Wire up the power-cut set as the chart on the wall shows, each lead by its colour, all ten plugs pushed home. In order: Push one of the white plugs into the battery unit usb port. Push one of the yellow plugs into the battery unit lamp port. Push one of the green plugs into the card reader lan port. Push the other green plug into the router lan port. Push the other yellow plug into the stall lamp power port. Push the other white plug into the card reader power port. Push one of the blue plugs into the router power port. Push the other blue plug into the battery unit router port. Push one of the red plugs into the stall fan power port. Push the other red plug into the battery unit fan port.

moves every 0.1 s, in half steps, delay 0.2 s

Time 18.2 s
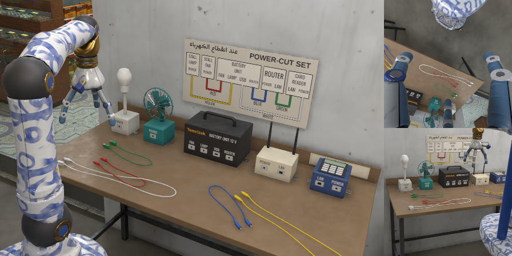C526 R434631523499600500414499551142t500418647i571541647m429541647e426578443

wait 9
R498500501
R483506504t500506500i495497500m505497500
R467514508t500512500i490494500m510494500
R457516511i490494500m510494500
R460516512t500509499i491495499m509495499
R476510507t500506500i491495500m509495500
Rt500506500i490495500m510495500
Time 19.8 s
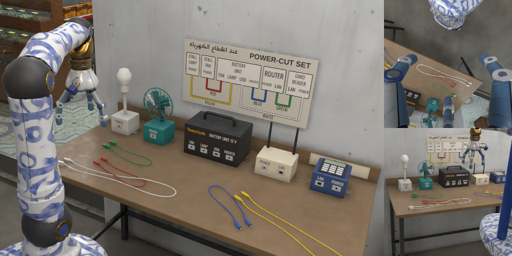C526 R427633525500600500414500551125t500430647i561535647m439535647e426578444

Rt500506500i490494500m510494500
Rt500507500i490494500m510494500
Rt500507500i490494500m510494500
Rt500508500i490494500m510494500
Rt500508500i490494496m510494496 B502500500
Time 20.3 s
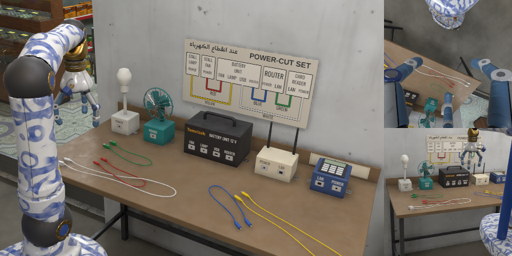C526 R425634526499600500414499551094t500440647i546526647m454526647e426578444

Rt500509500i490494492m510494492 B506501500
Rt500509500i490494489m510494489 B513503500
Rt500509498i490494489m510494489 B519504500
Rt500511493i490494493m510494493 B525505500
Rt500512489i491495496m509495496 B530507500
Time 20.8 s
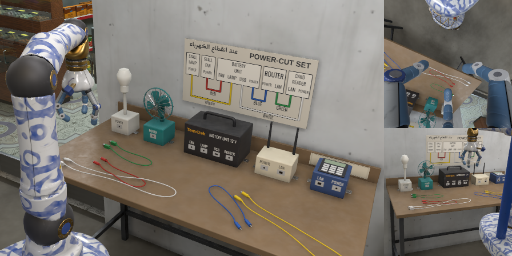C526 R427634529499600500414499551064t500452647i531518638m469518638e428578449

Rt500513488i492495499m508495499 B536508500
Rt500511492i495497499m505497499 B540508500
Rt500508496i495498500m505498500 B543509500
Rt500506499i496498500m504498500 B545510499
Rt500505500 B547510499
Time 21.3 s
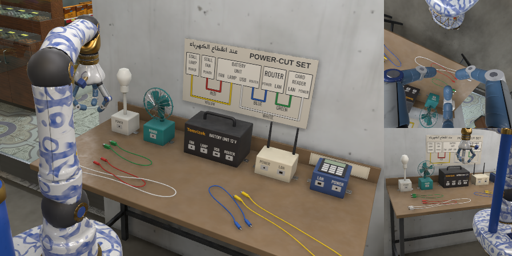C526 R433634547499600500414499551034t500470633i520511633m480511633e434578468

Rt500505500 B549510500
B548510500
Rt500504499i496498498m504498498 B547510500
Rt500502500i501500500m499500500 B545509500
Rt500502499i498499499m502499499 B543509500
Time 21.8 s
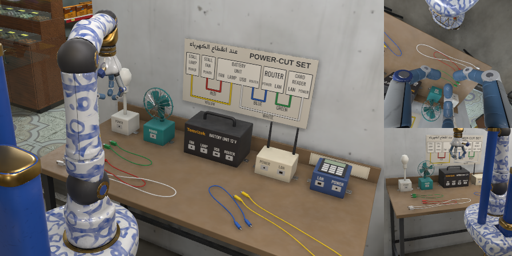C526 R442634573499600500414499551023t500478633i516509632m484509632e443578492

Rt500502500i502501501m498501501 B538508500
B533507500
B528506499
B523505499
B517504500
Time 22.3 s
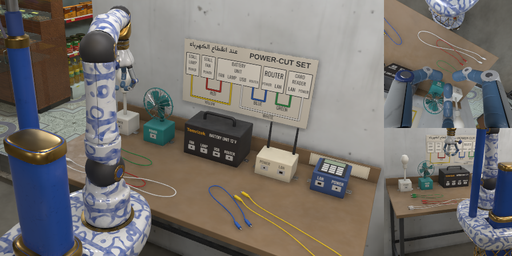C526 R448634591499600500414499551021t500481632i516509632m484509632e449578511

B511502500
hold
hold
hold
hold
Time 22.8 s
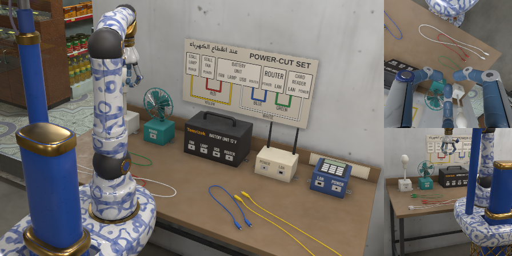C526 R450634597499600500414499551022t500481632i516509633m484509633e451578516

R501500502
hold
hold
hold
R502504503502500499500
R506514513504498495500
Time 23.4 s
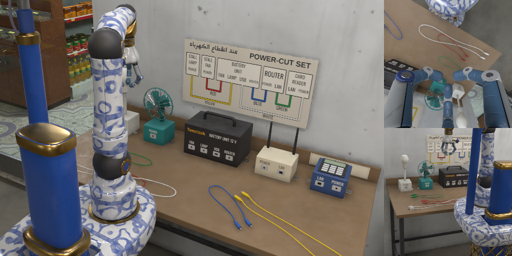C526 R450634597499600500414499551022t500481632i516509633m484509633e451578516

R511526527508494490500
R515538540512490485500
R517548554517484482500
R516558567522478478500
R508566577526470473500
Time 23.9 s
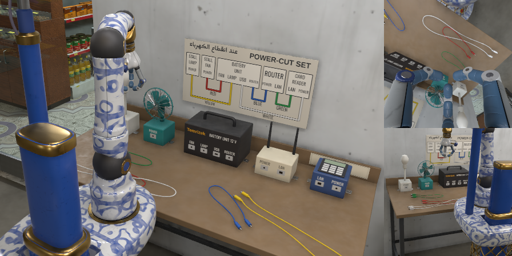C526 R453642606509599508411504545022t500481632i516510633m484510633e452578519

R492574585529460471500e497504528
R469578588533450473500e489506531
R441580585534438475500e486506533
R410584574534428479500e483508535
R372592554531416484500e477510537
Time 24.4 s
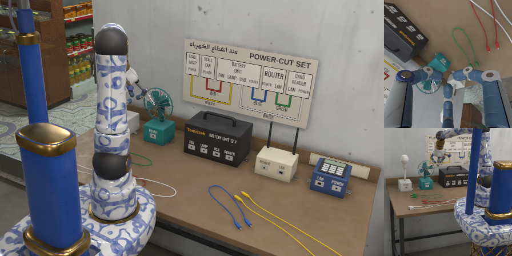C526 R449662629522590539402519510022t500481632i517510633m484510633e452580529

R339598521524406493500e469512537
R311604477518398502500e463514534
R311602441511392505500
R361584453513388491500e458522542
R427564488521388477500e459528551
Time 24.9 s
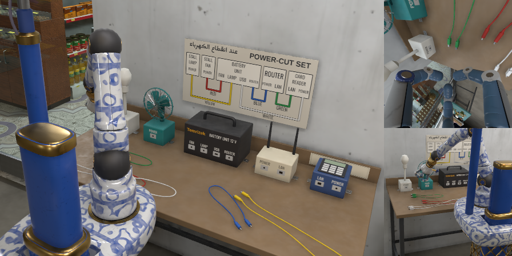C526 R406688631481579558427529438022t500481632i517510633m484510633e443583539

R457558497522386468500e465532552
R464550486521388467500e469530544
R467544472519394468500e471526536
R478542464514402471500e472524530
R493542461509414474500e476522526
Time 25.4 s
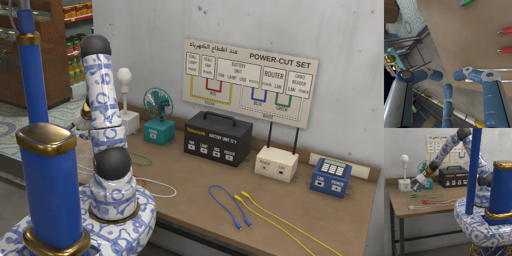C526 R390704625451581534530551420022t500481632i517510633m484510633e434591551

R504538459506426477500e477520520
R512532463503438479500e479516516
R513526469499450484500e483514514
R513520477498464489500e488512511
R510512486500478493500
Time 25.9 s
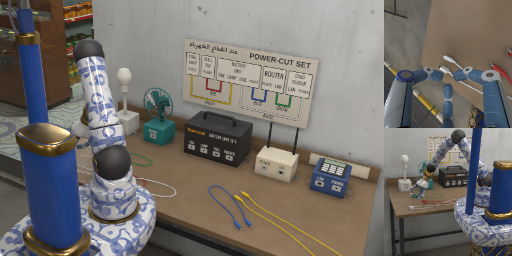C526 R391713614454589508577544454022t500481632i517510633m484510633e428596556

R503504493499490496500
hold
hold
Rt500500502
Rt500507507
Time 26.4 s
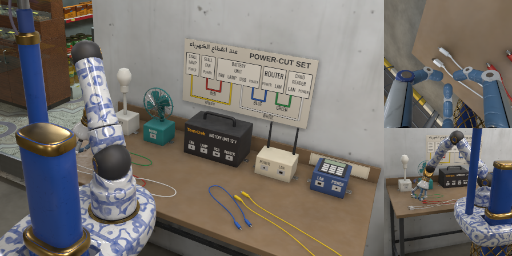C526 R392714613456590504582542460022t500481633i517510633m484510633e427597557

Rt500513501
Rt500519491
Rt500520488
Rt500519487
Rt500517485
Rt500516484
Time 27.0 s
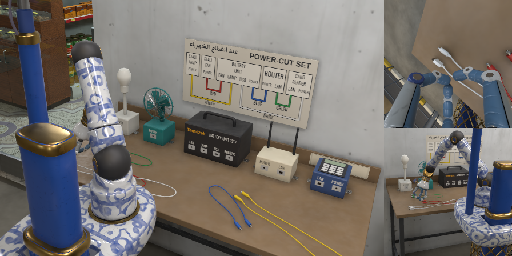C526 R392714613456590504582542460013t500505626i517510633m484510633e427597557

Rt500514483
Rt500512485
Rt500508490
hold
R497502499
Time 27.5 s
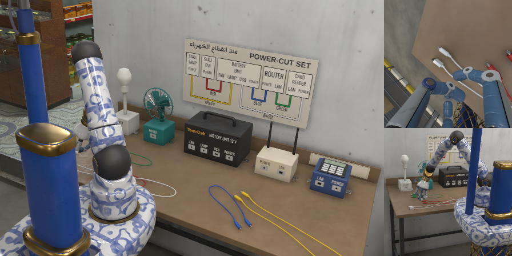C526 R392714613456590504582542460026t500525604i517510633m484510633e427597557

R482516498
R463532496
R449544496t500500501
R448548494t500500502
R463546496
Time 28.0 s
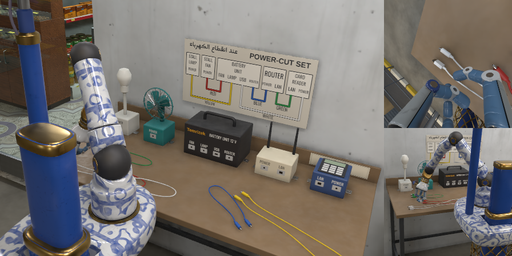C526 R387719612456590504582541460028t500528601i517510633m484510633e423600560

R480538499
R493520500t500500498
Rt500500497
hold
hold
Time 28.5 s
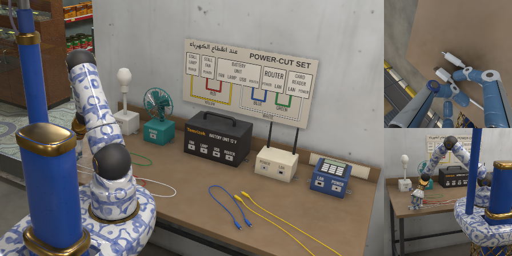C526 R380728612457590504582541460028t500528602i516509632m484510633e420605563

hold
Rt500500501i493496502m507496502
Rm507496501
Rt500500502i492496500m508495500
Rt500500502i490495497m509494497
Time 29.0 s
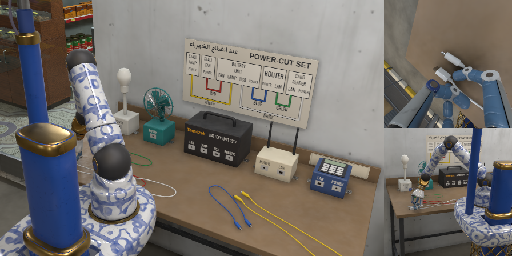C526 R380728612456590505582542460022t500528600i513507634m487507634e420605563

Ri490495496m510494496
R500500500t500500498i490495495m510495495
Ri489496494m511497494
hold
Ri489498494
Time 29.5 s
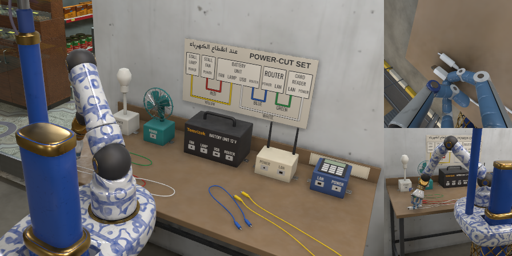C526 R380728612456590504582542460014t500528601i508502634m491502634e420605563

hold
Rt500500501
hold
hold
Re520498508
Re538498518
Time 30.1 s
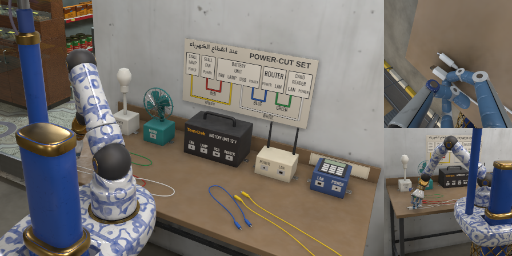C526 R380728612456590504582542460014t500528601i508501634m491501634e420605563

R503500501e545498521
Re545500521
R500496500e539500515
R504480502e525490498
R510462501e512478482
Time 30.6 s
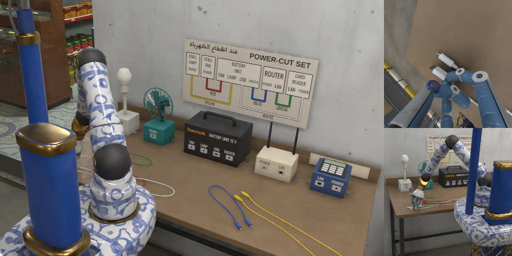C526 R380728612456590505581542460014t500528601i508501634m491501634e431605568

R522448500e512466468
R539442498502502499500e519460461
R570450494505508497500e533454456
R593464488511512495500e543454452
R605478485515518490500e543458450
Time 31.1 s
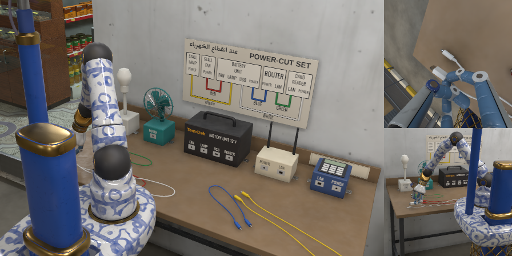C526 R387716612457590507581542459014t500528601i508501634m491501634e437596559

R605486485519524485500
R601492486522530483500
R595496487524532479500
R591500485522532476500
R584502485519532475500
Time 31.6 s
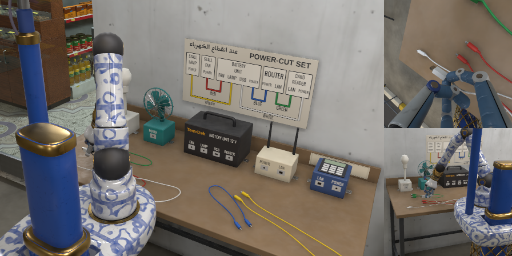C526 R414712609470591530576541449014t500528601i508501634m491501634e449586547

R583500488520534472500
R582498489523534470500e512500497
R580498487521536467500e498504508
R580498490518538466500
R578498491516538463500
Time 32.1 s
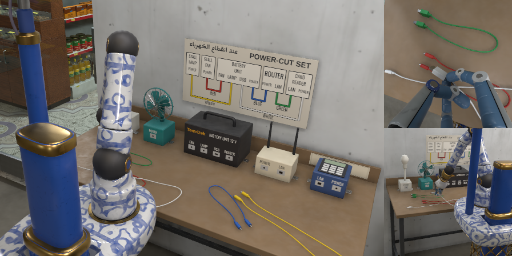C526 R440711606509584553566535433014t500528601i507501634m491501634e457585544

R578498491513538462500
R580498490509538460500
R579500493508538458500
R579500493506538458500
R580500494502538460500
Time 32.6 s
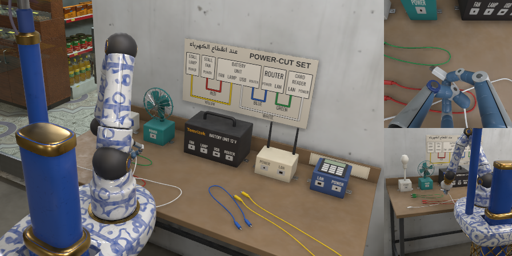C526 R463710604553568551550524417014t500528601i507501634m491501634e454591555

R582500496499538460500
R584500497497536459500
R587500500495536460500
R589502503492534462500
R592502508490532463500
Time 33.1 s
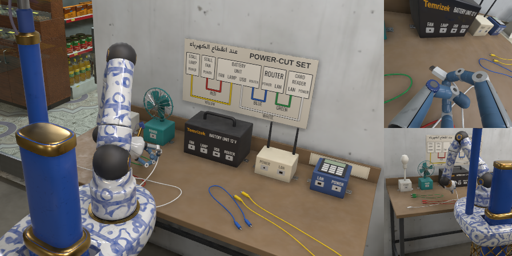C526 R486709602586543527526509404014t500528601i507501634m491501634e452604571

R595504513488530467500
R600504517487528470500
R605506521487526473500
R604512529490520478500e543564532
R601518536492514484500
